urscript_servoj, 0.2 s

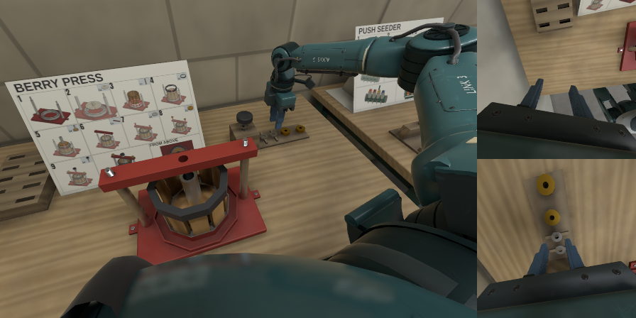R joints 99 55 -115 74 -80 75 -63, 525 -411 73, 0 0 -100, -98 18 0, 33. L joints 109 64 -87 87 98 -110 -8, 460 397 286, 0 0 -100, -54 -84 0, 51. Torso joints 358. Base. Head -28 47. Camera 99 -38 485, 60 -32 -74, -47 -88 0
servoj([1.7347, 0.9613, -2.0083, 1.2905, -1.3939, 1.3121, -1.1022]) # right
rq_move(179) # right
servoj([1.9072, 1.1083, -1.5186, 1.5125, 1.7094, -1.9255, -0.1365]) # left
rq_move(137) # left
set_torso([0.358])
set_base([0.000, 0.000, 0.0000])
set_head([-0.4944, 0.8261])

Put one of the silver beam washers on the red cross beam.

servoj([1.7289, 0.9567, -2.0068, 1.2868, -1.3947, 1.3050, -1.1008]) # right
set_base([0.000, 0.000, 0.0004])
